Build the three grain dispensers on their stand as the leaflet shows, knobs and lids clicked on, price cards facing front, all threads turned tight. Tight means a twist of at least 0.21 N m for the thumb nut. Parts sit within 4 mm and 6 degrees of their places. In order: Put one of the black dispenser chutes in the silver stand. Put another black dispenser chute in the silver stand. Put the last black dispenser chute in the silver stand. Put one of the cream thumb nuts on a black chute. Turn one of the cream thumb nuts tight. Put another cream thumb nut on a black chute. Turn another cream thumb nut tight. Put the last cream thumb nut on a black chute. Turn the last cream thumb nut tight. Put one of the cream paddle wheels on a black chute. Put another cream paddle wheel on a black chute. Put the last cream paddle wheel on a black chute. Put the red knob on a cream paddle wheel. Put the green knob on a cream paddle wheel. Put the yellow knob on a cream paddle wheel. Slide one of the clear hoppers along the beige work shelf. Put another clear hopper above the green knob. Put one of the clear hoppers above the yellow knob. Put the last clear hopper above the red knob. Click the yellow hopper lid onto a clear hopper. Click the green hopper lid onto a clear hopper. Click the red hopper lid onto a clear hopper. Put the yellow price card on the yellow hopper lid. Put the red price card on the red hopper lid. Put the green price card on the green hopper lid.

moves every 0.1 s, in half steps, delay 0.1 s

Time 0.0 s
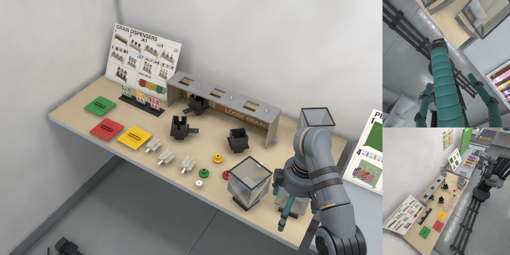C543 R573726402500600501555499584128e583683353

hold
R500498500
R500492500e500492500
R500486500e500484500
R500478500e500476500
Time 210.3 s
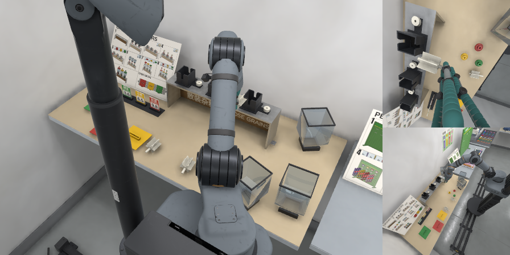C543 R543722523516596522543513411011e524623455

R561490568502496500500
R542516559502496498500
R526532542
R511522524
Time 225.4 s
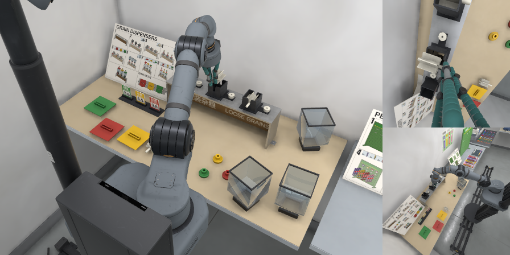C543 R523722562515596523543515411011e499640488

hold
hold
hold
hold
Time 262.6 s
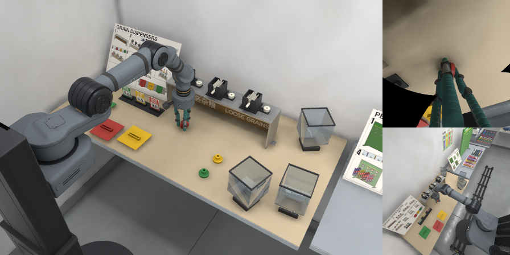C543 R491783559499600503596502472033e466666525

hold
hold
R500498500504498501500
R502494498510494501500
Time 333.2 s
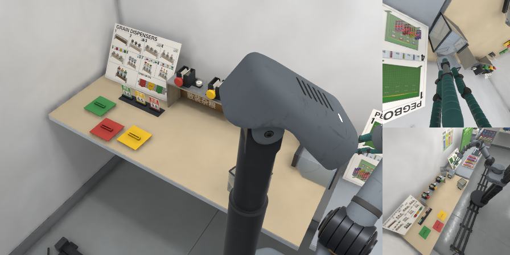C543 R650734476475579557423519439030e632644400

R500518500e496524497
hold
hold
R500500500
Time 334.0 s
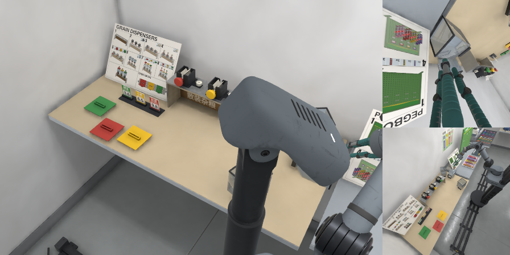C543 R650738476474578557423519439030e632650400

R497574455513472534500
R496588445514466543500
R492580446512468540500
R492564456507474531500
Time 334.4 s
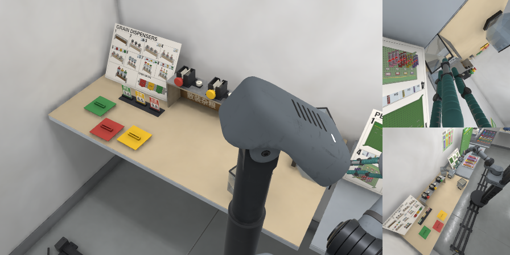C543 R648755466443563553436506424030e649669398

R493546469505482523500
R496524483502492512500
R501508494
R500500500
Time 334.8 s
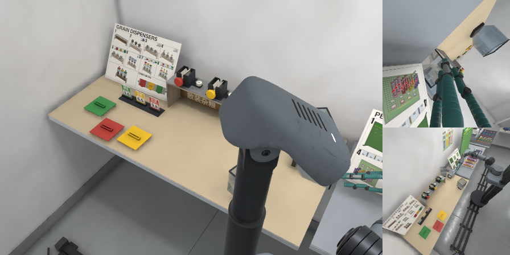C543 R647763460429553547444500417030e657695394

hold
hold
hold
hold
R482516510
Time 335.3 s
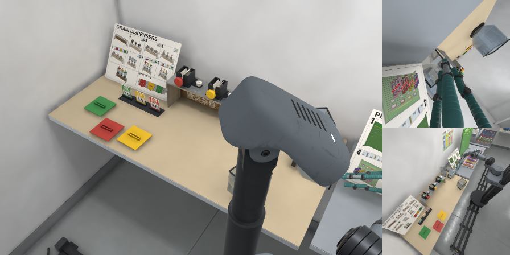C543 R647763460430553548444500417030e657695394

R467532519502500500500
R460534524
R466528521
R469524520500500500500
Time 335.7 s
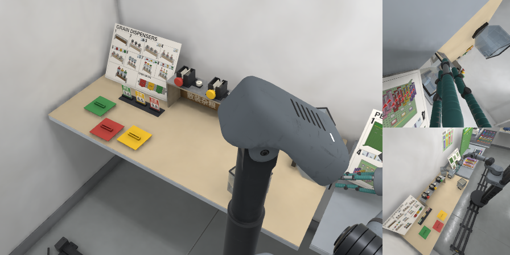C543 R640769464429552548444500417030e655697397

R473522520
R482512513
hold
R502500498
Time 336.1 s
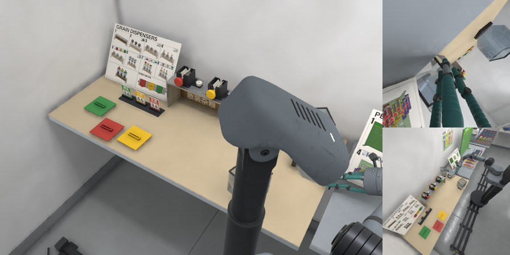C543 R635772468429552548444500417030e651699401

R502500500500500500470
hold
hold
hold
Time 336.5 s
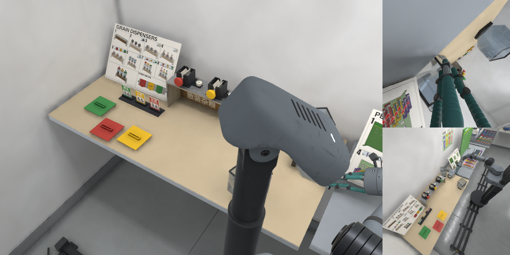C543 R635772468429552548444500417022e651699401

hold
hold
hold
hold
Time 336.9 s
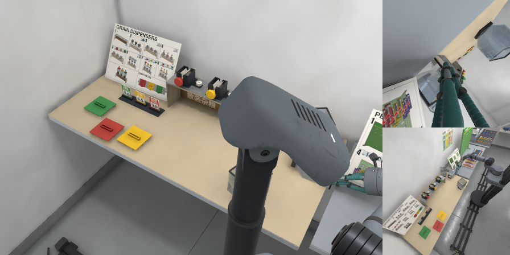C543 R635772468429552548444500417009e651699401

hold
hold
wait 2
R498500498
hold
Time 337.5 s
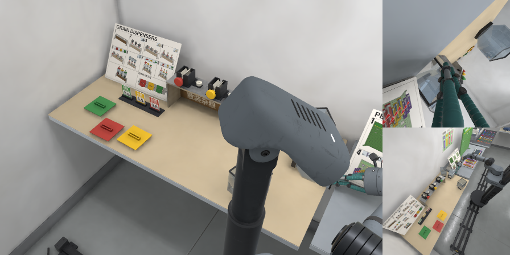C543 R635772468429552548444500417009e651699401

hold
hold
R495490503495500491500
R489482506489500482500
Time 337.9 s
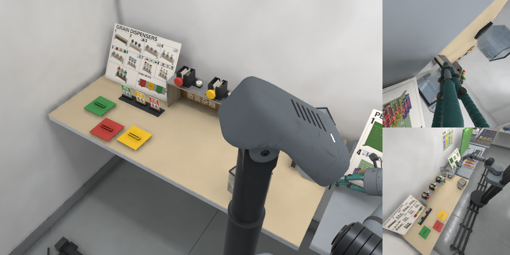C543 R635772467429552548444500417009e651699401

R485478508485498478500
R483478506485496478500
R483478504487498478500
R482476501487498478500
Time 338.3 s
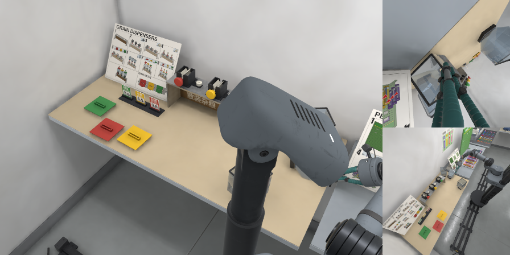C543 R632767469440569541444501417009e643676407

R480472497485498478500
R478468497487498478500
R477468493487498478500
R475470488485498478500
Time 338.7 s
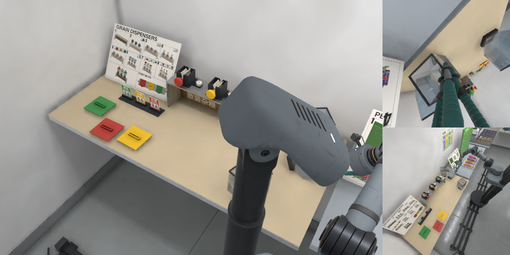C543 R629762469453581534444502417009e634664409

R473470488485498478500
R472472486485498478500
R472474484485498480500
R470476483485498480500
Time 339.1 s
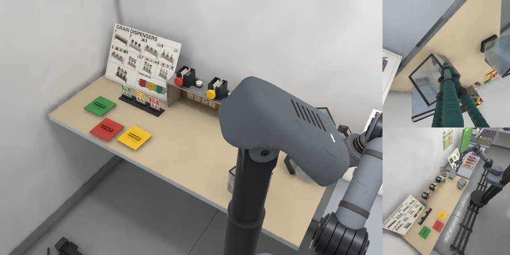C543 R622754466470593523444502417009e617649410

R470478483485498478500
R468478483485498478500
R468480483485500478500
R466482483485500478500
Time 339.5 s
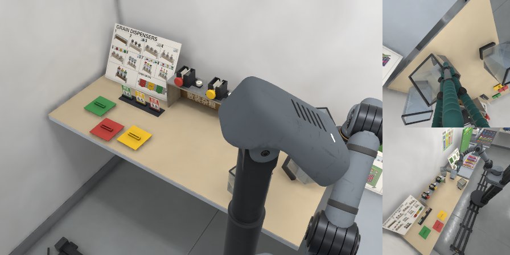C543 R617750463485598513445502416009e606644410

R466484483485498478500
R466486485485498478500
R465490489485500478500
R465492491485500478500
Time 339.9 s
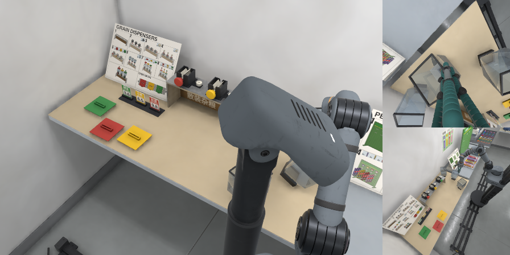C543 R608746459505600500446503416009e589640412

R465494491485500478500
R465494493485500478500
R464496497485500478500
R463500503485498476500
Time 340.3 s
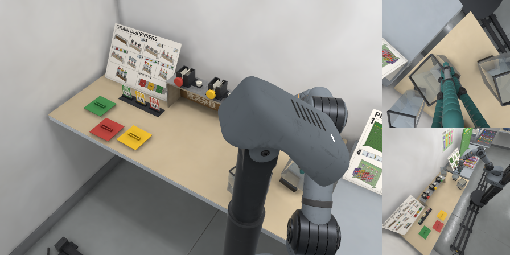C543 R602745458520597490446503416009e579642416

R465502505485498476500
R464504509487500478500
R468506511489500480500
R474506512490498482500
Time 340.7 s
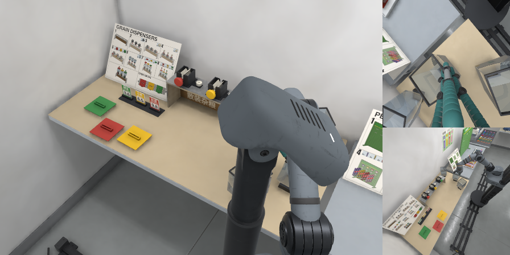C543 R594745459537590479446502416009e567650423

R485504508496498489500
hold
hold
hold
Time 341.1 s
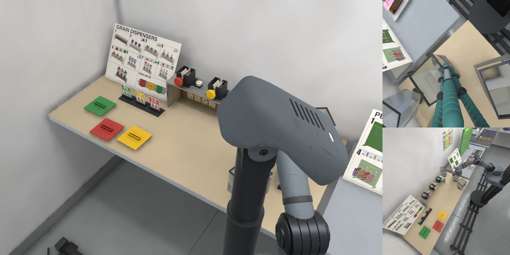C543 R590747460545585475447503415009e561656427

hold
hold
hold
R500500500
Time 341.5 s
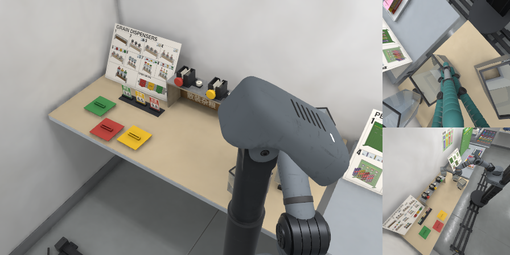C543 R590746460545586475447503415009e561656427

R500502500
hold
R500504500500500500521
hold
hold
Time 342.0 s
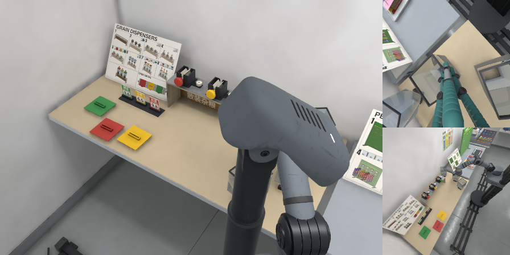C543 R590747460545586475447503415010e561656427

hold
hold
hold
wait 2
R487474508
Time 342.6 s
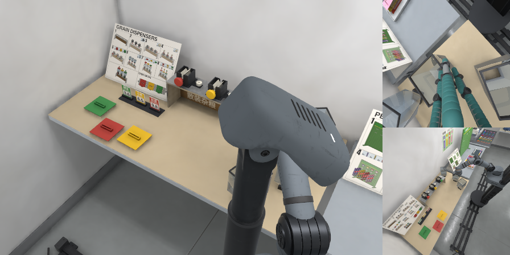C543 R590747460545586475447503415030e561656427

R475448517
R479446517
R498456516500498500500
R534470519504488501500
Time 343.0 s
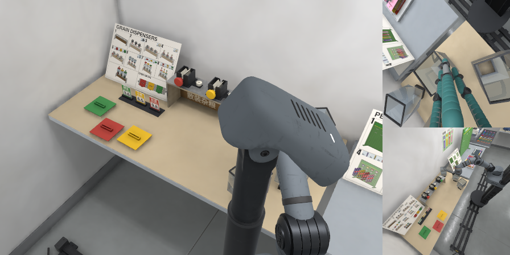C543 R587737463545586475447503415030e559655426

R565482522508476499500
R592490522512466500500
R603492526516458500500
R609494528520456503500
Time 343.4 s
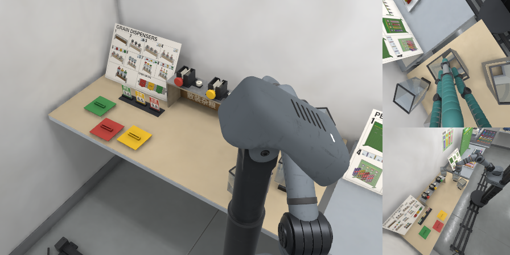C543 R599734467548587488462508408030e566648422

R607494528519454505500
R605494526517454507500
R605494526517454509500
R607496526517454511500
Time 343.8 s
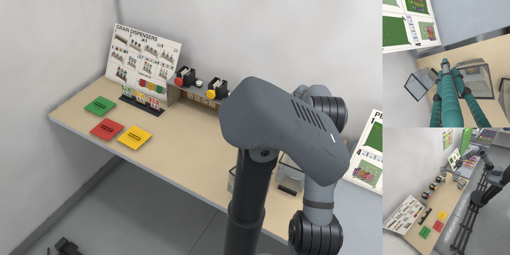C543 R623733473545588516494521402030e581638411

R605494526516456513500
R597492525516460513500
R586492523515464510500
R551496514509476505500
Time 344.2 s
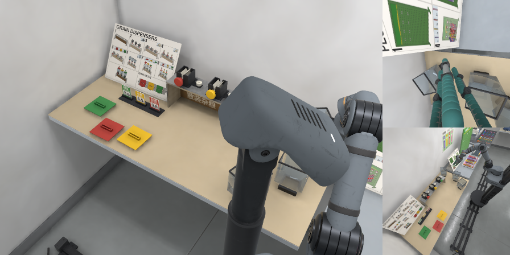C543 R648731479528587540525533409030e609637402

R515498506
hold
hold
hold
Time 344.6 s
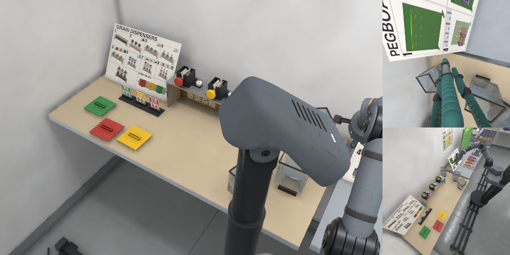C543 R652731480524586544532536412030e612638401

hold
R500502500
R500502500
R502502498
